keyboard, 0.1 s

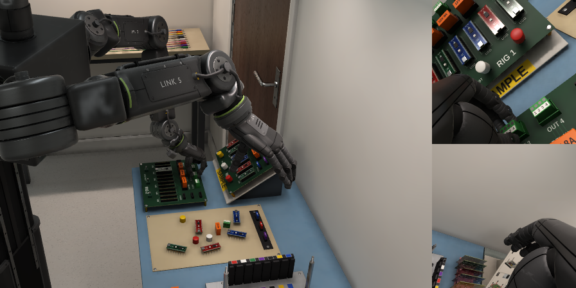R 95 517 725, 0 100 0, 97 0 -24, 81, tips 13 -10 103, 18 89 104, 3 90 105, -11 90 102, -24 88 86. L -37 981 1358, 0 100 0, -97 0 -26, 7, tips 12 -29 104, 20 -47 106, 4 -48 104, -8 -36 47, -18 -35 43. Base. Camera 1020, 2 54 84, 100 -3 0

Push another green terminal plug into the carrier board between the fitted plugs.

L> x7
